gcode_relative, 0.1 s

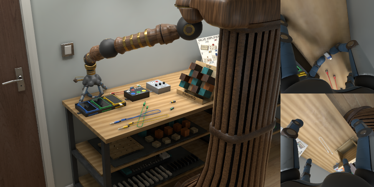R 411 -497 283, 0 0 -100, 0 100 0, 195, tips 0 -110 179, 109 0 179, 0 109 179, -109 0 179. L 791 453 0, 2 -4 -100, 90 43 0, 27, tips 0 23 162, 146 0 157, 0 -23 162, -144 0 159. Base. Camera -1158 1356 938, 77 -51 -39, -55 -83 -1

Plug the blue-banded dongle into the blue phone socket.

T2 G91 G1 X0.1 Y0.0 Z-0.7 A0.0 B0.0 C0.0 S18.1
